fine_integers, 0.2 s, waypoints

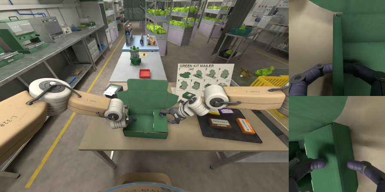R 430 -128 75, 27 44 -86, -26 -83 -50, 36, tips 0 -27 130, 0 26 131. L 467 112 10, 55 -1 -83, -4 -100 -2, 4, tips 0 13 130, 0 -7 131. Base. Head 0 44. Camera 100 -1 595, 72 0 -70, 0 -100 0
42999,-12849,7535,-25917,4452,-2686,3617,0,-2710,13011,0,2567,13054,46651,11215,1047,-30040,716,-9048,374,0,1323,12967,0,-711,13107,0,0,0,8,7691

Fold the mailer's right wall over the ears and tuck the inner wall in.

44269,-12042,6046,-27457,1839,-5536,3720,0,-2774,13183,0,2577,13045,46732,11203,407,-29895,636,-9394,0,0,192,12248,0,1289,11663,-46,91,-2,-20,7677
